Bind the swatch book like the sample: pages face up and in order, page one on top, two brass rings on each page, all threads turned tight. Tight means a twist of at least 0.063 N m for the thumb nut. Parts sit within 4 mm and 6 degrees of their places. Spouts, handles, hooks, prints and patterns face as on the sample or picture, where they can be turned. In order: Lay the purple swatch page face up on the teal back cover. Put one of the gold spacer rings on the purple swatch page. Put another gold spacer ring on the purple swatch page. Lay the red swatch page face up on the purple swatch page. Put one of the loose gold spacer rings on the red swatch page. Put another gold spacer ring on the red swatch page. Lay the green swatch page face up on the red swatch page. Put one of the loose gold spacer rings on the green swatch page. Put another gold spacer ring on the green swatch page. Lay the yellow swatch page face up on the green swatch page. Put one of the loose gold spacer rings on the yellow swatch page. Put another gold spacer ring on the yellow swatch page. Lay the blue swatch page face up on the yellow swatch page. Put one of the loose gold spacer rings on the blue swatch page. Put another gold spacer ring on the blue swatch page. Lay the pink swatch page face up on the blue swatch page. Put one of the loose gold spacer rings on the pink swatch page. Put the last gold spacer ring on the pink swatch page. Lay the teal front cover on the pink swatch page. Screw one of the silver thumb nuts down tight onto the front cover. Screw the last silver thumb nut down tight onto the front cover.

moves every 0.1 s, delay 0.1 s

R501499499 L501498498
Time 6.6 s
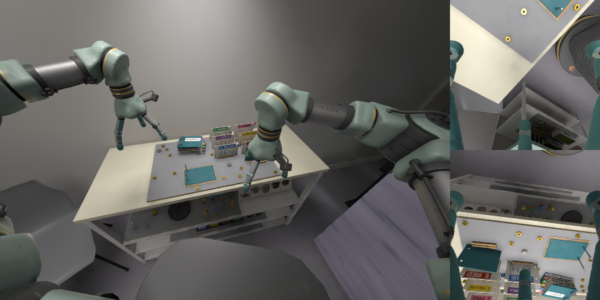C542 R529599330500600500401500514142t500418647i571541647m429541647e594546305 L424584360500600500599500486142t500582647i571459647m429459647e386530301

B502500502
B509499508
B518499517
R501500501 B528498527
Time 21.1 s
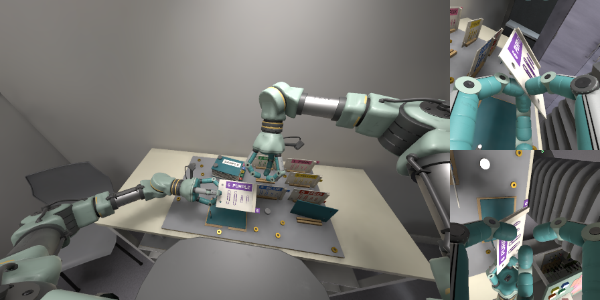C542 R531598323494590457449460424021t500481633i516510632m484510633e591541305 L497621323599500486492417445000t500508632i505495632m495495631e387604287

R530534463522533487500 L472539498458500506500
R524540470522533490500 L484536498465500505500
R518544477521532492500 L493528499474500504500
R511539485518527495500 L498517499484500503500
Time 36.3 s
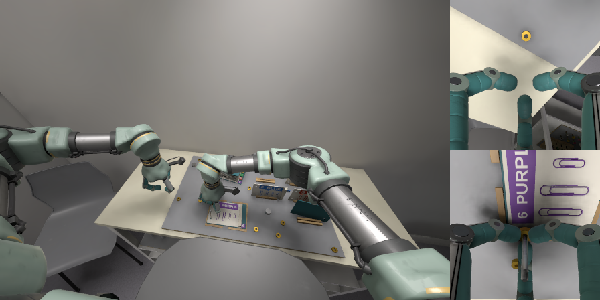C542 R488652330500600500438500421011t500486633i511507632m489507633e554574313 L440628334500600500579500438021t500519632i516491633m484491632e381552300

R501495499t500498500i502502500m498501500
R501487499t500496500i503502500m496502500 L501499499
R501471499t500496500i504503500m496503500 L503503500500504500500
R502456499 L506510500500509500500
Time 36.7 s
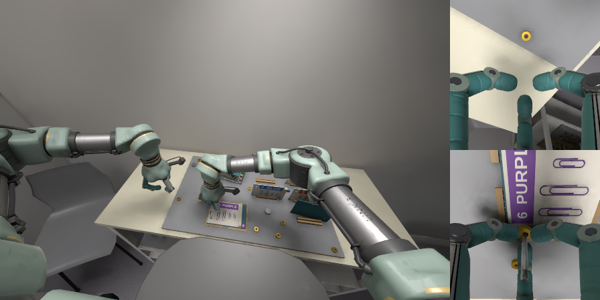C542 R488651330500600500438500421016t500483633i514508632m486508633e554574313 L440628334500600500579500438021t500519632i516491633m484491632e381552300

R511445499500498500500i502501500 L511522502500518500500
R523444499500496499500t500498500i503501500m497501500 L516533503500526500500
R542456499500494499500i502501500 L519541504500532500500
R558472499501492500500 L520543505500533500500
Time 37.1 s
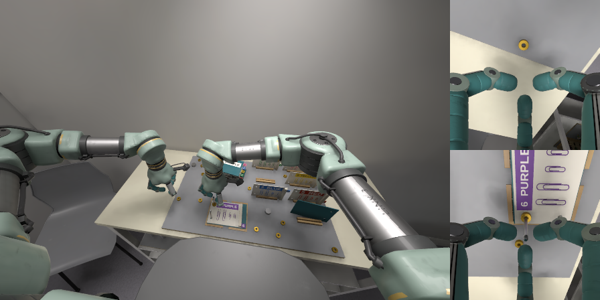C542 R492636330500600501440501420023t500481633i517510632m483510633e558564314 L443636335500600500565500424021t500519632i516491633m484491632e384554303

R570485499501490500500 L516537503500528500500
R575491499501489500500 L511528502500521500500
R576493499501489499500 L506516500500513500500
R575494498501489499500
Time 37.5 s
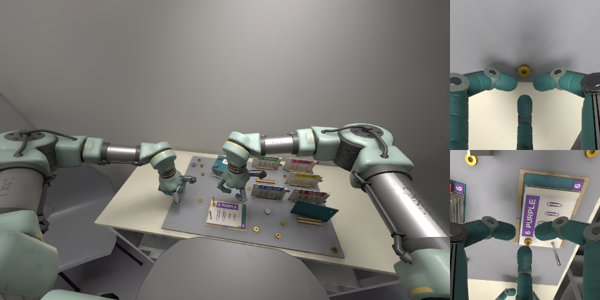C542 R509631330500600502447501415025t500480633i518510632m482510633e576557312 L447647337500600500542500409021t500519632i516491633m484491632e389560308

R575494498501489499500
R575494499501489499500 L500499499
R576495499500489499500
R576495499500489499500
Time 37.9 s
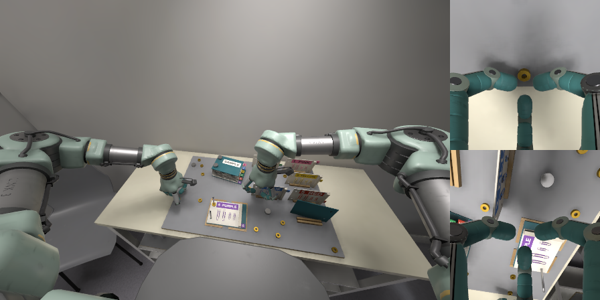C542 R533629330500600503458503409025t500480633i518510632m482510633e597554304 L448649337500600500537500407021t500519632i516491633m484491632e390561309

R576495499501489499500
R576495499501489499500
R576494499501489499500
R575494499501490499500
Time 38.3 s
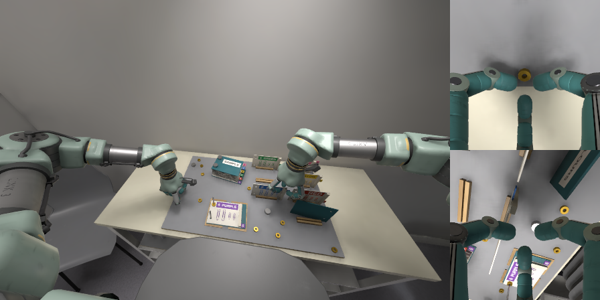C542 R559628331501600504471504405025t500480633i518510632m482510633e614551292 L448649337500600500537500407021t500519632i516491633m484491632e390561309

R574494499501490499500
R570495499501490499500
R558496499501491499500
R543496499
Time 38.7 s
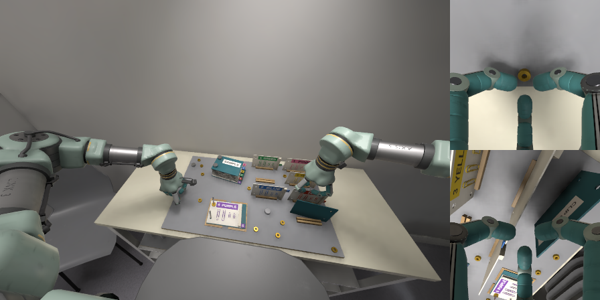C542 R582626331501600505481505402025t500480633i518510632m482510633e626549279 L448649337500600500537500407021t500519632i516491633m484491632e389561309

R525497499500496500500
R513498499
hold
hold
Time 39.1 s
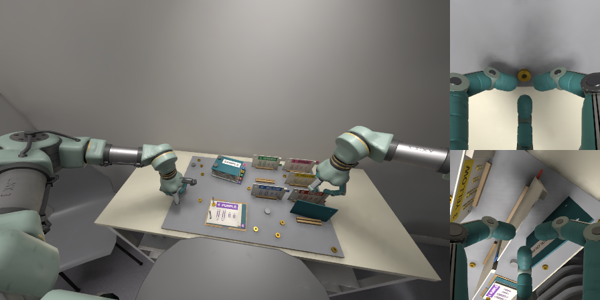C542 R590626331500600505486505401025t500480633i518510632m482510633e630549273 L448649337500600500537500407021t500519632i516491633m484491632e389561309

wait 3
R499498499
L499499500
hold
hold
R499499500
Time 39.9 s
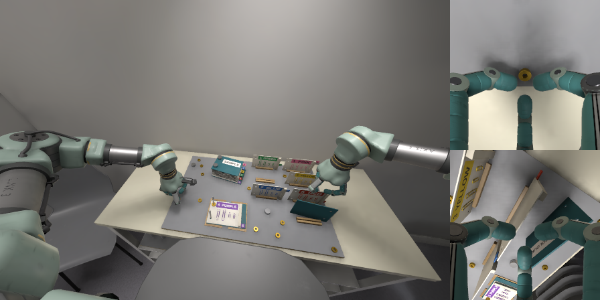C542 R590626331501600505486505401025t500480633i518510632m482510633e631549273 L448649337500600500537500407021t500519632i516491633m484491632e389561309

hold
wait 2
L500506499
L500513499501500500500
L500518499
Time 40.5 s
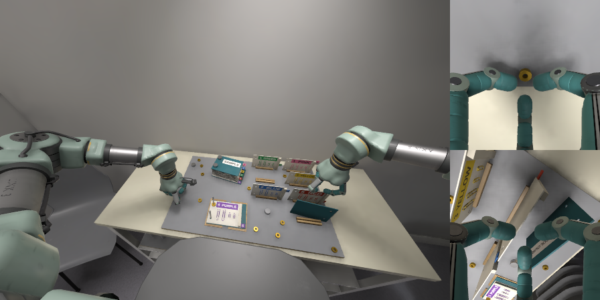C542 R590626331501600505486505401025t500480633i518510632m482510633e630549273 L447650337500600500537500407021t500519632i516491633m484491632e389561309

L500517499t500495500i496502500m503502500
L500512499i496503500m504503500
L499507499t500495500i495503500
Lt500496500i495503500m504503500
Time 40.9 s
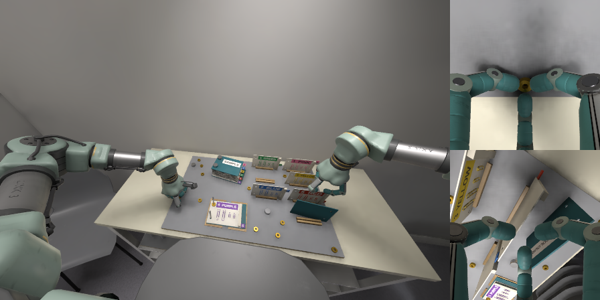C542 R590626331501600505486505401025t500480633i518510632m482510633e630549273 L447655337500600500537500407014t500514633i513493633m487492632e390564310

Lt500496500i495503500m504502500
Lt500499499i498501498m502501499
Lt500498497i495503495m505503496
hold
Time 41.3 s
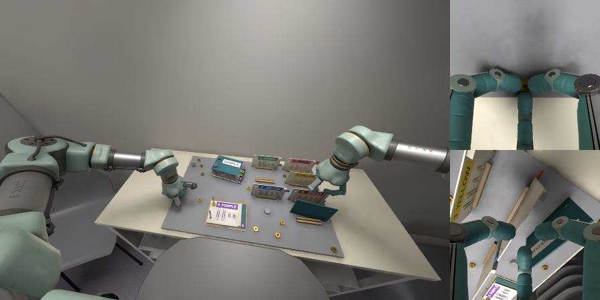C542 R590626331501600505486505401025t500480633i518510632m482510633e630549273 L447655338500600501537501407011t500513633i512493634m488493633e390564310

L500500498
L502494497t500496498i495502497
L507486494
L519475488
